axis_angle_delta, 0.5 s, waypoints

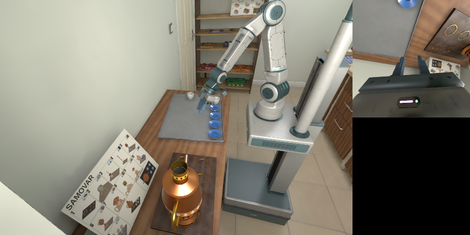R 453 139 230, 39 21 -90, -46 89 0, 34. Camera 304 965 827, 27 -75 -61, -96 -28 -8

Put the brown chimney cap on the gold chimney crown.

position: 0.9 -19.2 -6.1; rotation: 0.03 -0.09 -1.00 13.2
